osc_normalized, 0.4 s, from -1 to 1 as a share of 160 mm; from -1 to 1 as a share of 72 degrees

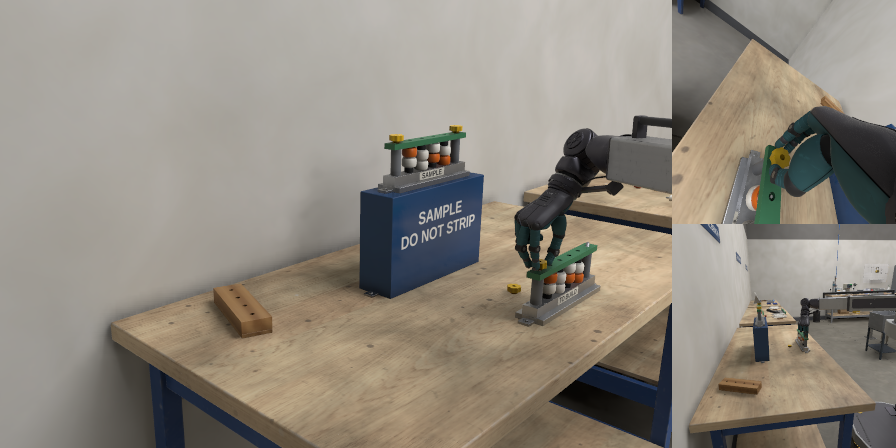R 665 -80 121, 0 -1 -100, 15 99 -1, 24, tips 15 28 121, 24 65 123, 7 67 123, -9 31 78, -18 32 70. Base. Camera -78 921 526, 79 -55 -27, -58 -82 0

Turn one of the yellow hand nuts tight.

[0.001, 0.009, -0.002, 0.000, 0.000, -0.372, 0.87, 0.013, 0.103, -0.051, -0.007, -0.065, -0.021, -0.006, -0.067, -0.029, 0.001, -0.006, -0.024, 0.010, -0.003, -0.036, 0.000, 0.000, 0.000]
